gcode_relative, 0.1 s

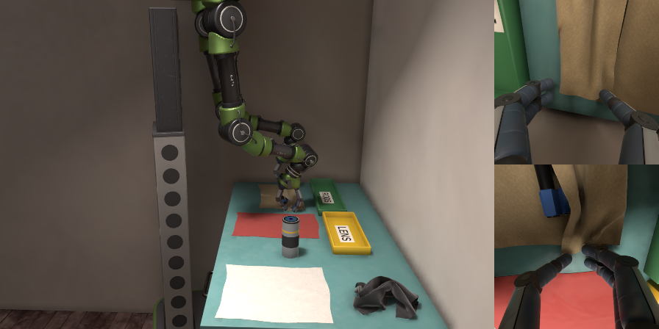R 359 -106 816, 3 0 -100, 97 -25 3, 15, tips 0 -15 144, 12 16 145, -12 18 147. L 444 178 844, 17 -5 -98, -95 25 -17, 68, tips 0 43 145, 12 -42 147, -12 -42 146. Base. Camera -136 -1674 1491, 19 94 -28, 98 -20 -1

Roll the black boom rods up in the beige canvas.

T1 G91 G1 X0.0 Y0.0 Z0.0 A0.0 B0.0 C0.0 S18.6
T2 G91 G1 X0.0 Y0.0 Z-0.9 A0.0 B0.0 C0.0 S69.0
